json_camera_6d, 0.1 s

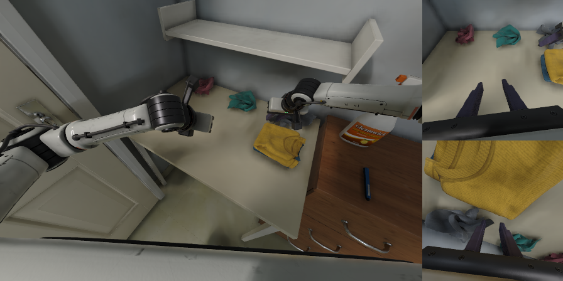R 291 -107 661, 7 13 99, -99 -11 8, 36. L -33 -63 526, 20 -4 98, 96 23 -19, 51. Base. Head 3 52. Camera 1310, 0 -62 -78
{"right": {"position": [0.291, -0.107, 0.661], "rotation": [-0.118, 0.986, -0.117, -0.991, -0.109, 0.083], "gripper": 0.036}, "left": {"position": [-0.033, -0.063, 0.526], "rotation": [0.214, -0.973, -0.084, 0.956, 0.227, -0.186], "gripper": 0.051}, "base": [0.000, 0.000, 0.000], "head": [0.053, 0.899]}

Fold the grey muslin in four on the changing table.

{"right": {"position": [0.292, -0.107, 0.665], "rotation": [-0.105, 0.987, -0.120, -0.993, -0.097, 0.073], "gripper": 0.036}, "left": {"position": [-0.033, -0.063, 0.526], "rotation": [0.214, -0.973, -0.084, 0.956, 0.227, -0.186], "gripper": 0.051}, "base": [0.000, 0.000, 0.000], "head": [0.054, 0.898]}
